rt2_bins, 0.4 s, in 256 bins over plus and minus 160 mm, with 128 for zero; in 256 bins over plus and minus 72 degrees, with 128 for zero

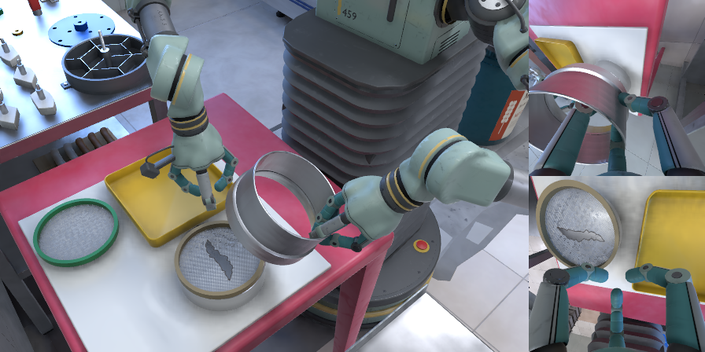R 534 13 812, -1 17 -98, -54 -83 -14, 27, tips 0 -22 133, 19 11 133, -19 11 133. L 479 222 846, 34 -53 -78, -26 74 -62, 0, tips 0 10 144, 5 -2 145, -5 -1 145. Base. Camera 861 498 1457, -48 -50 -72, -72 69 0

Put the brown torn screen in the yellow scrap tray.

0 132 135 115 127 130 128 207 128 128 128 128 128 128 128 128 128 120 134 131 119 121 128 172 128 128 128 128 128 128 128 128 128 128 128 128
